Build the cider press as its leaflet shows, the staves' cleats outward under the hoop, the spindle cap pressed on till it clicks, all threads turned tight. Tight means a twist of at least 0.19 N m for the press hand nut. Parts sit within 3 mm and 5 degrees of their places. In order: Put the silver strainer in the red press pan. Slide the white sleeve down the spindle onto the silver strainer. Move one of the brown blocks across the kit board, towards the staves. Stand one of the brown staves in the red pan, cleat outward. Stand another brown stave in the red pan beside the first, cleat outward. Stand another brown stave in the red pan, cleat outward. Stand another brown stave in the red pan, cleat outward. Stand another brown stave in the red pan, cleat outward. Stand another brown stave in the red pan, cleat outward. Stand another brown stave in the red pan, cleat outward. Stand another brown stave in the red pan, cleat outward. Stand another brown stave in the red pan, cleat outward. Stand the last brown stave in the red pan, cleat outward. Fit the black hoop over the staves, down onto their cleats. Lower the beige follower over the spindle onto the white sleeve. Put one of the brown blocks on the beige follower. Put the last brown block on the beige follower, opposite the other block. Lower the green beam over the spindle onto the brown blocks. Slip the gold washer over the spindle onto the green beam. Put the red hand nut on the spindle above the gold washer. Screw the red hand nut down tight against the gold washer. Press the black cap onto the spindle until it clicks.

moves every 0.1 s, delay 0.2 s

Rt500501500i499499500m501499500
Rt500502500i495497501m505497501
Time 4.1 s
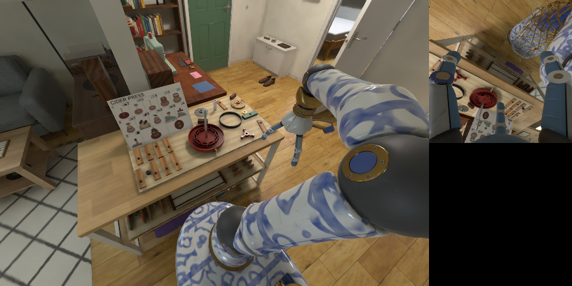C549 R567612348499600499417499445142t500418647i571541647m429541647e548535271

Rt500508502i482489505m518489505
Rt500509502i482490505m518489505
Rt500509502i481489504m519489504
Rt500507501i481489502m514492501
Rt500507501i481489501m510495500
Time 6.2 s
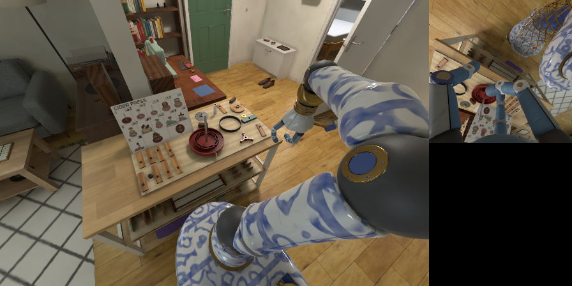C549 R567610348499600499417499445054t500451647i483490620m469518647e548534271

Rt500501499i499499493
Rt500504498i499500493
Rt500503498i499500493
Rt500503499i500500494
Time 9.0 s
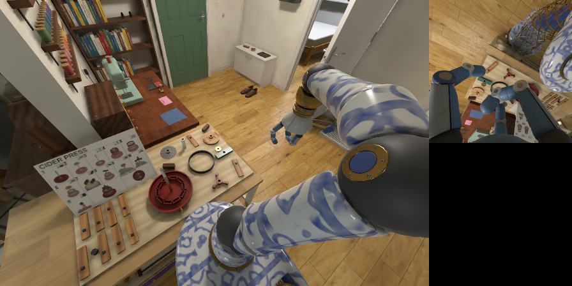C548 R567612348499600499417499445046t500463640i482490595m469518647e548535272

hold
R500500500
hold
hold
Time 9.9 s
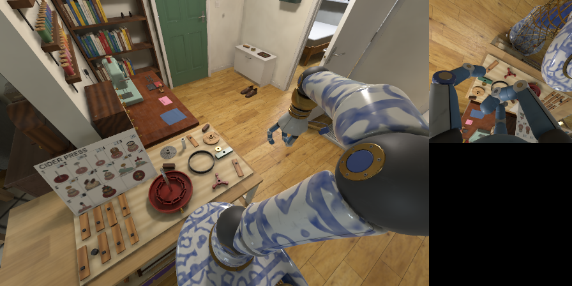C549 R562615351500600501416500446046t500464639i482490595m469518647e545534273

R450529521507506500500
R449529521507506500500
R449529521507506501500
R453527519506505501500e441494526
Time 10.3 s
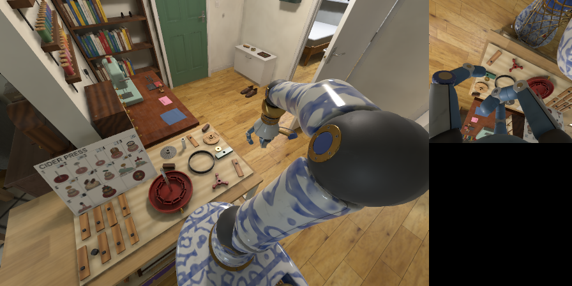C549 R545625358501600508412505453046t500464639i482490595m469518647e538532278

R458524518506505501500
R458524519507505501500
R455528521507506501500
R452530521507506501500
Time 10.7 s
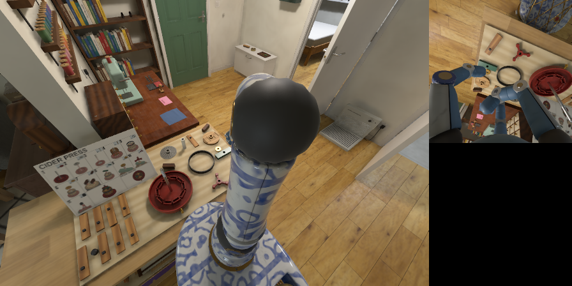C549 R524638367503599517408509462046t500464639i482490595m469518647e506531292

R449531520507506501500
R448530520507505502500e461518518
R449530520507505502500
R448530521508505502500
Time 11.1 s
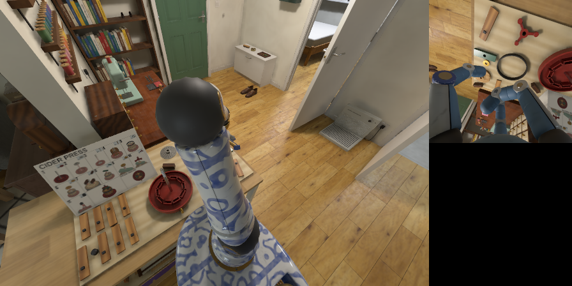C549 R506649375505597524405512470046t500464639i482490595m469518647e491535299

R447530521508506503500
R448529520507506503500
R448529520507505503500
R448530520507505502500e461536506
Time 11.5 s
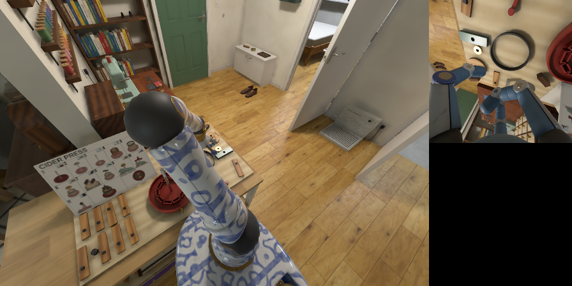C549 R485661384506594533403513479046t500464639i482490595m469518647e475545305

R448530521507505503500e459541503
R447530521507505503500e460545500
R449530520508505503500
R449531520508505503500
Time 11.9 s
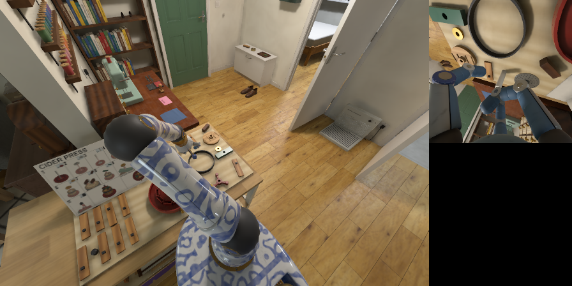C549 R461675394507590542401512490046t500464639i482490595m469518647e453566308

R448531521507505503500
R449529520507505503500
R452528519507505503500
R459524516506504503500
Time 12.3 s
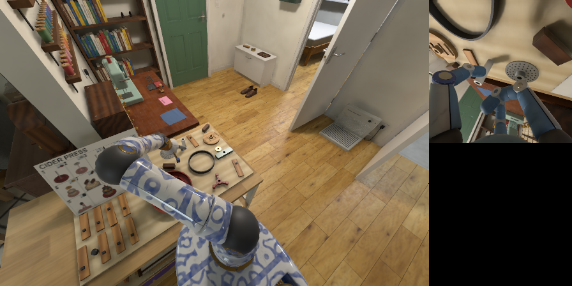C549 R443686402508587549401511498046t500464639i482490595m469518647e442584306

R469518512505502502500
R480511508504501502500
hold
R497501501
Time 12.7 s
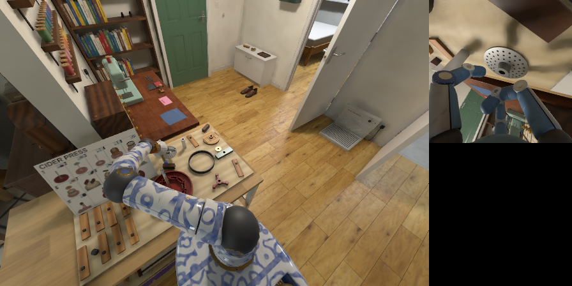C549 R425697410510582556400508505046t500464639i482490595m469518647e436608304

hold
R500500500
hold
hold
hold
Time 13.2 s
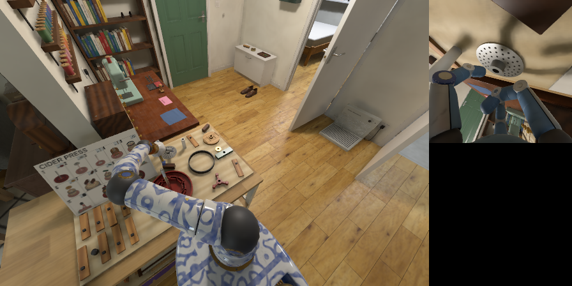C549 R423698410508582557400507505046t500464639i482490595m469518647e436609304

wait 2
Re504487508
Re507480514
Re509478517
R500499500e509481515
Re509484516
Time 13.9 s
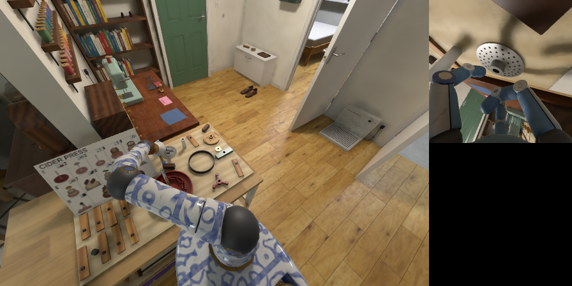C549 R424698410509582557400507505046t500464639i482490595m469518647e438602309

R500499500e510485515
Re510487516
Re511487515
R500499501e511489515
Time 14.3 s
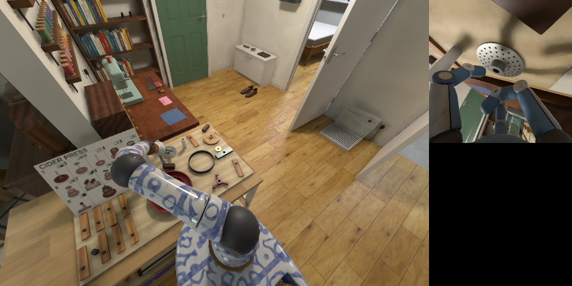C549 R424698410509582557400507505046t500464639i482490595m469518647e442596315

Re512490516
Re513491517
Re514491517
Re515492518
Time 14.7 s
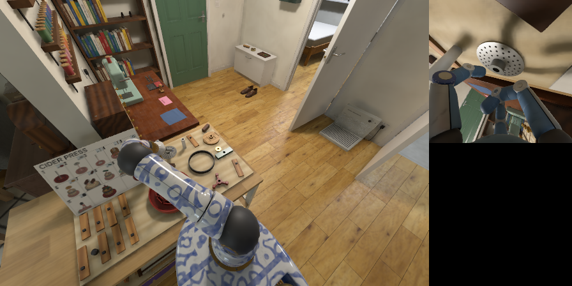C549 R423698410509582557400507505046t500464639i482490595m469518647e446593320

Re517493520
R501499501e520494523
Re522495523
R500499501e516498517
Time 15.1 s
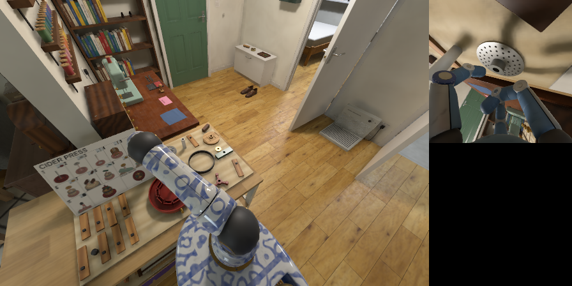C549 R423698410509582557400507505046t500464639i482490595m469518647e454589330

R500499501500500501500e507499507
Re502499502
hold
hold
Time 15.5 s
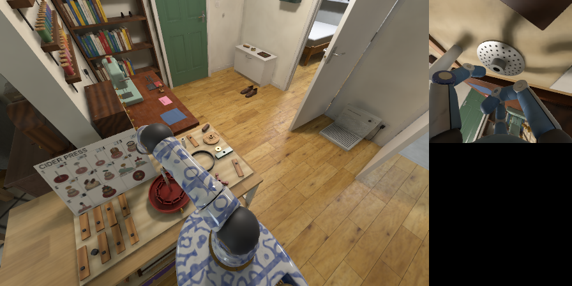C549 R423698410509582557400507505046t500464639i482490595m469518647e458588334

R502506502
R503512503
R504515504
R503514502
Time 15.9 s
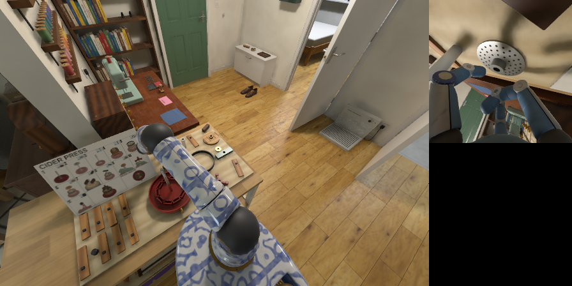C549 R424699411508582557400506505046t500464639i482490595m469518647e458590335

R501513501
R500511500
R500507500
hold
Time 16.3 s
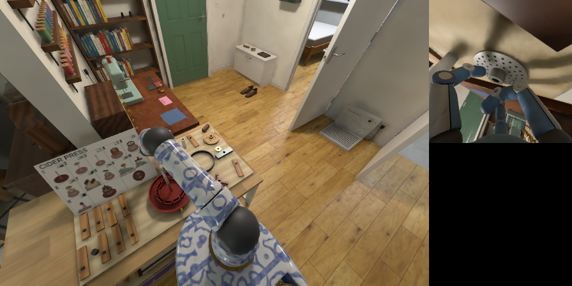C549 R425705412508582557400507505046t500464639i482490595m469518647e457594336

hold
Rt500500499
Rt500502499m506496500
Rt500505499m504497502
Rt500513499m504497502
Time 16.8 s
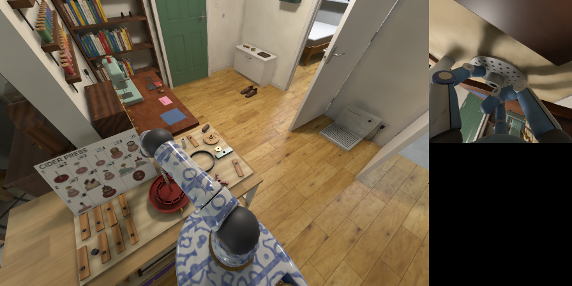C549 R425706412508582557400506505045t500464638i482490595m469518647e457595336

Rt500511499m505497502
Rm506497500
Rt500504498m507496499
Rt500504498m508495499
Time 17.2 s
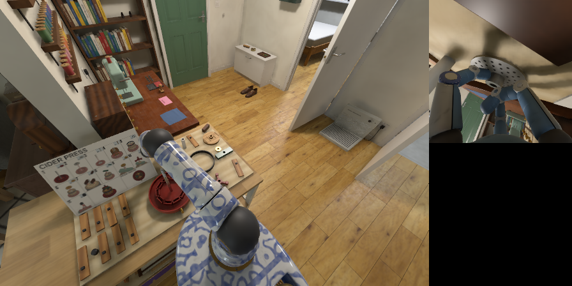C549 R425706412508582557400506505035t500474637i482490595m474515649e457595336

Rt500504498m508495498
Rt500504498m508495498
Rt500503498
hold
Rt500503498
hold
R500498500
R500488500
R500477499
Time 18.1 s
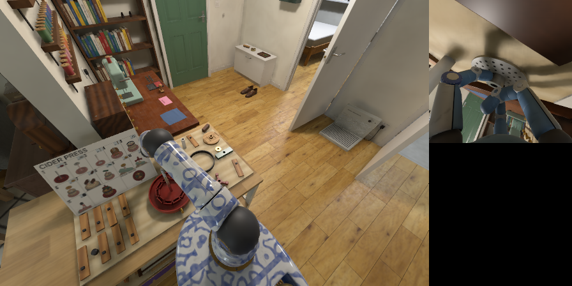C549 R425706412508582557400506505029t500476636i482490595m480512649e457595336

R504465493
R509457486500502499500
R515452477500504499500
R520450470500505500500
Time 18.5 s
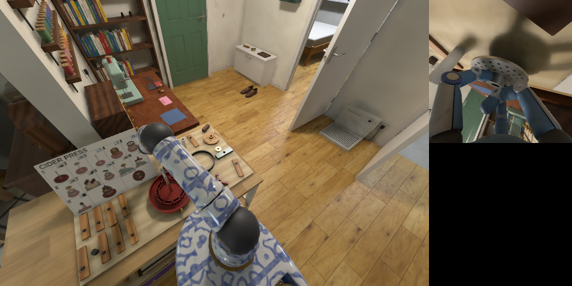C549 R427693409509582557400506506028t500477636i482490595m482514649e459583332

R522450467499506500500e520449476
R523449466499506499500e524452476
R523449466499506499500e527454474
R523449466500506499500
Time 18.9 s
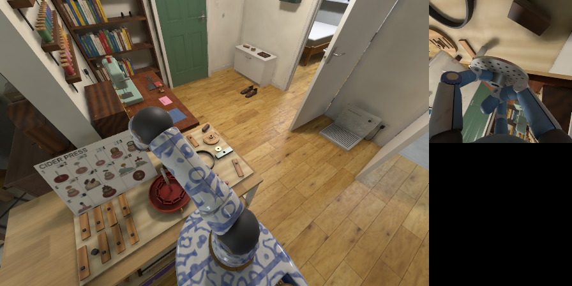C549 R436672396512582556401506513028t500477636i482490595m483514649e467561322

R523449465500506499500
R521451465499506499500
R515460463499506499500
R507469459500506499500
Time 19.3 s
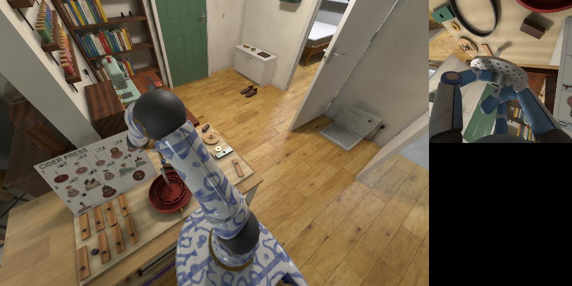C549 R445652381516582555402506521028t500477636i482490595m483513649e479544309

R497482453500506499500
R490492451499505499500
R489497459499504499500
R491499471500503499500
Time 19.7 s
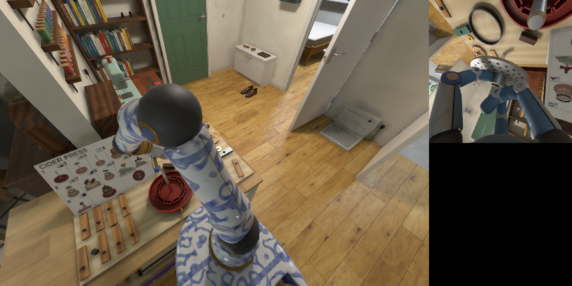C549 R445643363521582554404506528028t500477636i482490595m483513649e485538299

R495500485
hold
hold
hold
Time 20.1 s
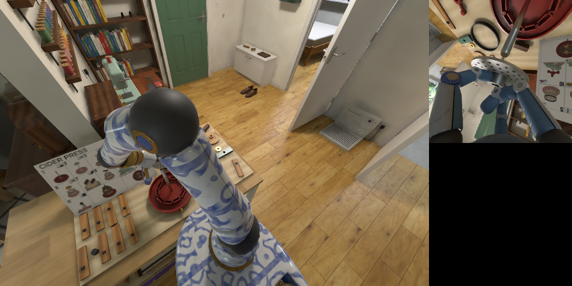C549 R443643355523581554405507530028t500477636i482490595m483514649e484538296

hold
hold
hold
R507499501502501502500
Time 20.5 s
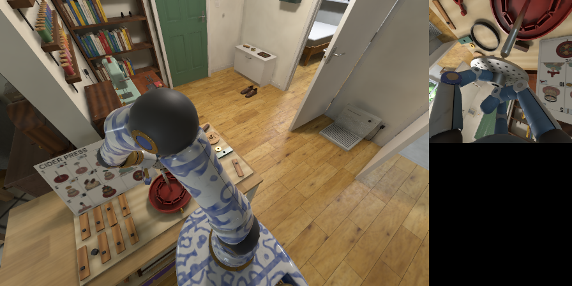C549 R443643355523581553405507530028t500477636i482490595m483514649e484538296

R514499503504501504500
R518498503505501505500
R516498503505500504500
R510499501503500503500
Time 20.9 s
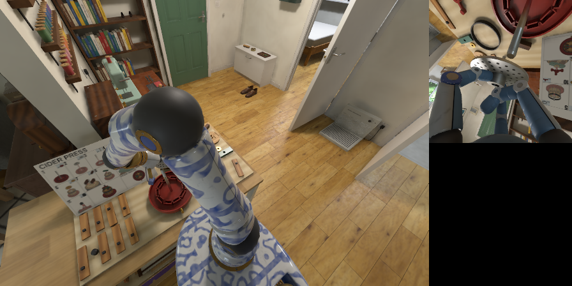C549 R447643356520580557405501531028t500477636i482490595m483514649e487536295

hold
hold
hold
hold
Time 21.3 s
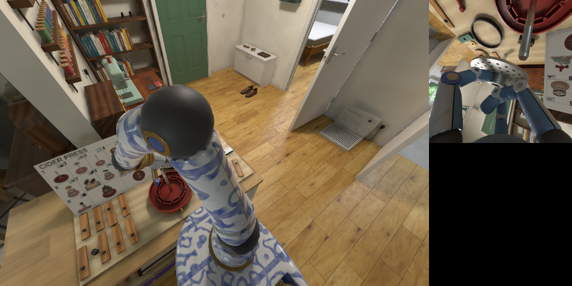C549 R450643356517579559405497531028t500477636i482490595m483513649e489535293

hold
hold
R496499493
R492499485
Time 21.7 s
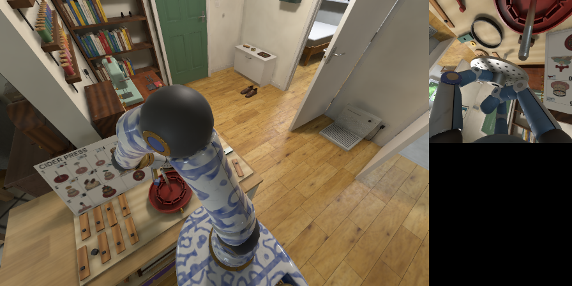C549 R450643356517579559405497531028t500477636i482490595m483513649e489535293

R489500478
R487500475
R489501479
R492504485
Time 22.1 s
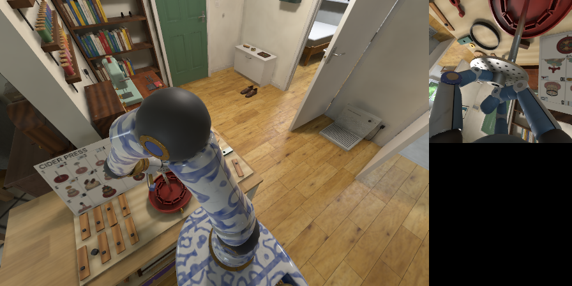C549 R445643348517579559405497531028t500477636i482490595m483513649e488535291

R496507493
R498509497
R500510499
R501508500
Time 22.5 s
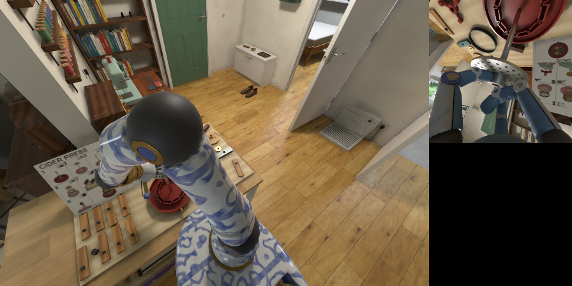C549 R443645344518579559405498531028t500477636i482490595m483513649e485536291

R500504500500500501500
hold
hold
hold
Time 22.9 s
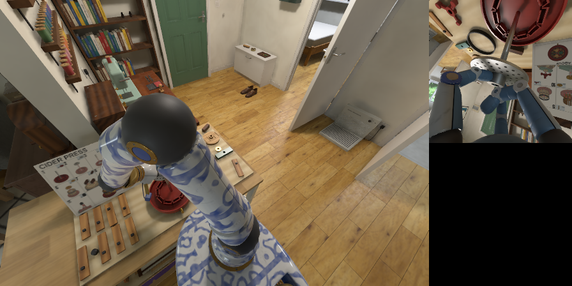C549 R443648344517579559405497532028t500476636i482490595m483513649e483537292

R500509501499500499500
R500519501498500497500
R500531501495500495500
R500539500493500494500
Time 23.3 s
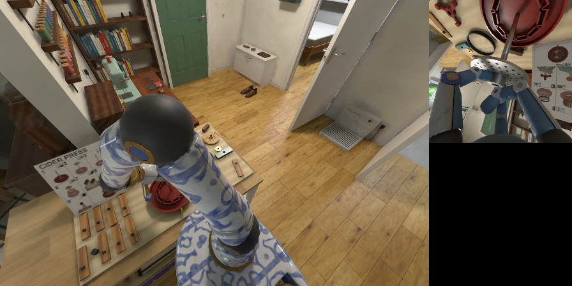C549 R443650344518579558405498532028t500476636i482490595m483513649e482537292

R500545500
R500546500498499498500
R500546500
R500546500
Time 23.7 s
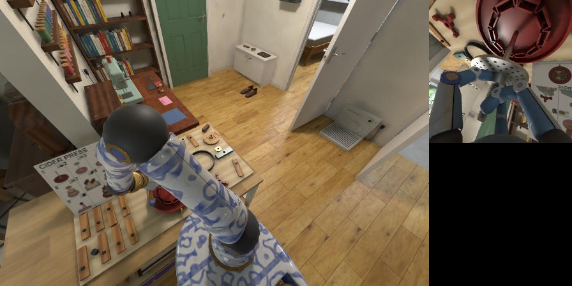C549 R443670344524581553405507531027t500476636i482490595m484513649e467548299

R500546499500500501500
R500545500e472533506
R500540500
R500533500
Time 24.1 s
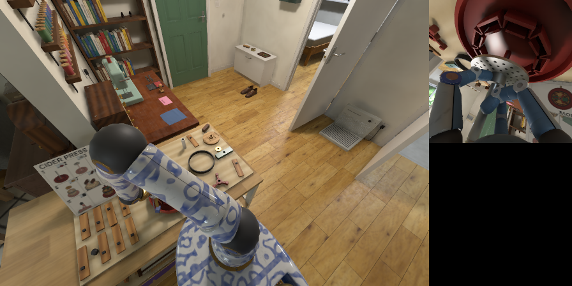C549 R443687344524581553405507531027t500476636i482490595m484513649e456558301

R500522499
R500515499
R500507500
Rt500502501
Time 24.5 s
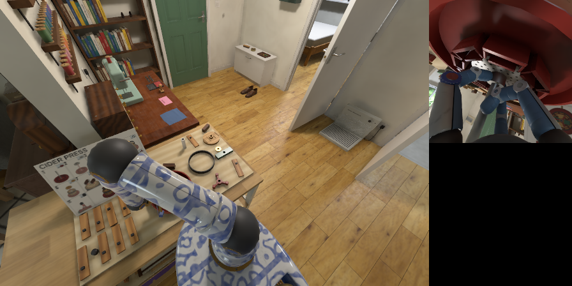C549 R443700345523581553405507531028t500476636i481490593m483513649e447570302

Rt500502500i502500503m503496498
Rt500504500
R500503499t500492502m495503500
Rt500491501i504500505m494501499
Ri505499505m494499499
Rt500492500m494501499
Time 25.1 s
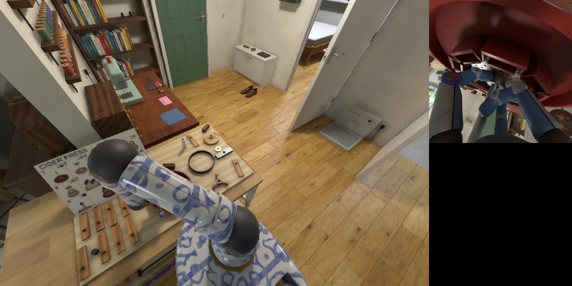C549 R443701345523582553405506531033t500473637i480489593m481514648e447571302

Rt500497501i505499505m494503500
Rt500500501i505499505m497503500
Rt500504501i505500505
Rt500507500i504501505m500501500
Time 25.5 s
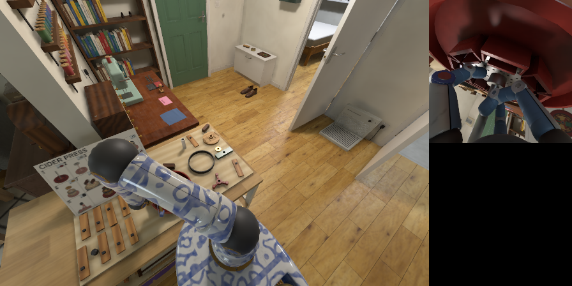C549 R444701345523582552405506532041t500465637i481489593m474514647e447571302

Rt500508498i504502505
Ri503503505
Rt500501498
Rt500496501
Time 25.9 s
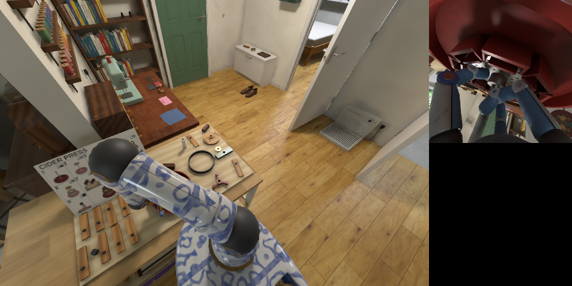C549 R444701345523582552405506532037t500473637i482489594m473516647e447570302

Rt500495502i503502506
R498501498t500477509i515509531m502498499
R497494497t500467510i544525553
R494486496t500473508
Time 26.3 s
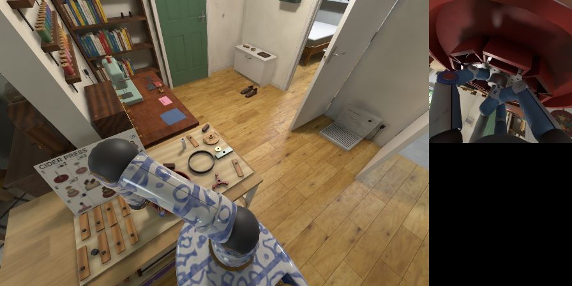C549 R444701345522582552405506531039t500470637i481490594m473516647e447570302

R487481492t500483502
R481477488t500490500
R476473487500501500500
R474471492500503502500t500498499
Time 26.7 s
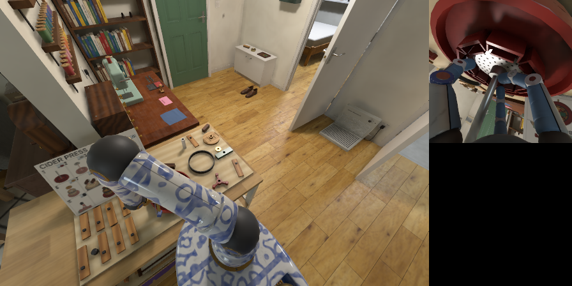C549 R441695343523582553405506531050t500442647i510505641m475514647e450566301

R475474507499506504500t500506499
R475479522498508507500t500512500
R474482537498511510500t500516500
R474483547497514512500t500513500
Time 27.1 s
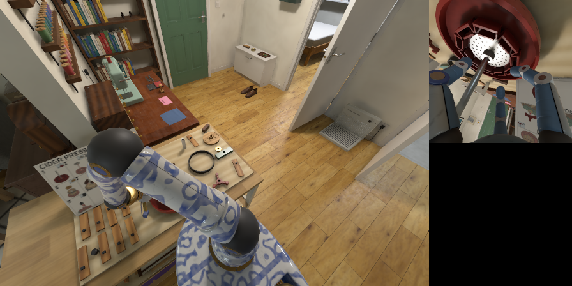C549 R430683342522583550407502537062t500441646i525515647m475514646e456559303

R478485554496516513500t500512500
R486487558496517514500t500512500
R499491560496518514500t500512500
R511495560496519514500
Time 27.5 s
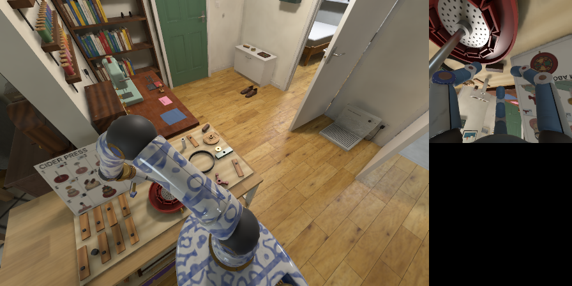C549 R420676361517589542418490556051t500458647i525515647m475514646e461561315

R522500558496518513500t500505499i491495497m509495497
R529503555495517511500t500501500i500499500m500500501e529508536
R533505553495517510500t500502500i498499500m502499500e532511537
R534504553495517510500t500503500i504502501m496502501e532514535
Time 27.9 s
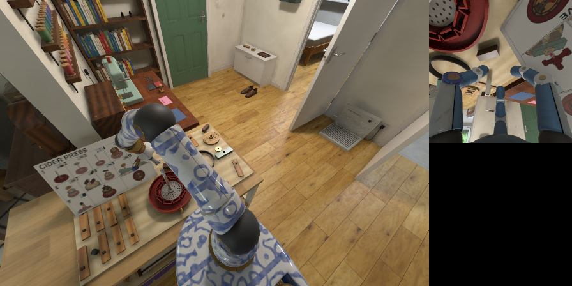C549 R425675386510594532439481577038t500468646i521513646m479512645e470565330

R534505552494517510500
R534505551494517509500t500501500
R532505549495516508500
R530504545495515507500
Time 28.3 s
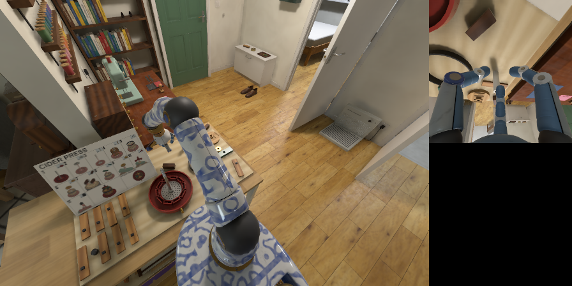C549 R439677407504598522463481591040t500471646i524514646m476514646e483573345

R523503534496511505500
R516503523497508504500
R507501512
hold
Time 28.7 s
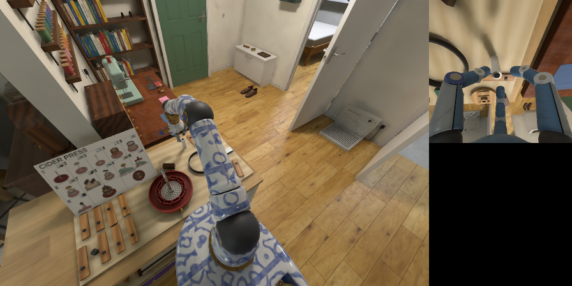C549 R449679424499599514483486598041t500471646i525514647m475514646e490584353

hold
hold
hold
hold
